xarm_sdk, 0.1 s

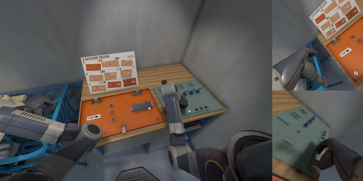R 455 -361 78, 0 1 -100, 7 -100 -1, 25, tips 15 27 124, 23 67 126, 6 67 126, -10 40 66, -21 39 60. L 449 351 223, 0 0 -100, -100 0 0, 96, tips 15 12 123, 21 -106 124, 4 -106 125, -13 -107 122, -28 -104 102. Base. Camera 112 -15 667, 67 -13 -73, -19 -98 0
right.set_servo_cartesian([454.9, -361.0, 77.6, -179.7, 0.1, 4.0])
right.set_gripper_position(225)
right.move_thumb(14.8, 26.6, 124.3)
right.move_index(23.4, 67.1, 125.6)
right.move_middle(6.0, 67.0, 125.6)
right.move_ring(-10.0, 40.2, 65.7)
right.move_little(-21.1, 39.3, 59.6)
left.set_servo_cartesian([448.5, 350.5, 222.8, 179.9, 0.1, -90.0])
left.set_gripper_position(850)
left.move_thumb(15.0, 12.0, 123.1)
left.move_index(21.1, -105.7, 124.2)
left.move_middle(4.0, -106.2, 125.3)
left.move_ring(-12.6, -106.9, 121.5)
left.move_little(-28.2, -104.4, 102.2)
base.move(0.0, 0.0, 0.0)

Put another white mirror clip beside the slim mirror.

right.set_servo_cartesian([442.2, -411.8, 70.8, -180.0, 0.0, 3.9])
right.set_gripper_position(226)
right.move_thumb(14.9, 26.9, 124.4)
right.move_index(23.8, 67.5, 125.8)
right.move_middle(6.8, 66.8, 125.5)
right.move_ring(-10.1, 39.8, 64.9)
right.move_little(-20.8, 39.4, 59.7)
left.set_servo_cartesian([448.7, 350.5, 222.5, 179.9, 0.1, -90.0])
